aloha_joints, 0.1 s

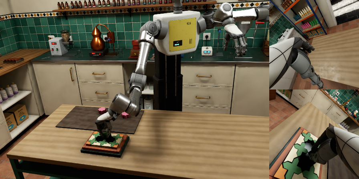R joints 30 30 21 55 -21 -101 99, 514 -706 902, 0 0 -100, -62 -78 0, 3, tips 16 37 134, 17 63 136, 7 49 68, -12 46 60. L joints 89 49 -67 132 64 -97 99, 565 46 1263, 0 0 -100, -100 0 0, 104, tips 9 10 133, 25 -112 135, 6 -113 135, -11 -113 131. Torso joints 857. Base. Camera 1588 -875 1631, -87 29 -40, 34 94 -7
[1.547, 0.863, -1.171, 2.298, 1.123, -1.690, 1.719, 1.00, 0.009, 0.010, 0.133, 0.025, -0.112, 0.135, 0.006, -0.113, 0.135, -0.011, -0.113, 0.131, 0.517, 0.517, 0.374, 0.954, -0.366, -1.767, 1.732, 0.03, 0.016, 0.037, 0.134, 0.017, 0.063, 0.136, 0.007, 0.049, 0.068, -0.012, 0.046, 0.060, 0.857, 0.000, 0.000, 0.000]

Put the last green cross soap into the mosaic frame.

[1.547, 0.863, -1.171, 2.298, 1.123, -1.690, 1.719, 1.00, 0.009, 0.010, 0.133, 0.025, -0.112, 0.135, 0.006, -0.113, 0.135, -0.011, -0.113, 0.131, 0.519, 0.516, 0.372, 0.936, -0.365, -1.751, 1.741, 0.00, 0.018, 0.054, 0.128, 0.020, 0.046, 0.129, 0.007, 0.049, 0.068, -0.012, 0.046, 0.060, 0.857, 0.000, 0.000, 0.000]
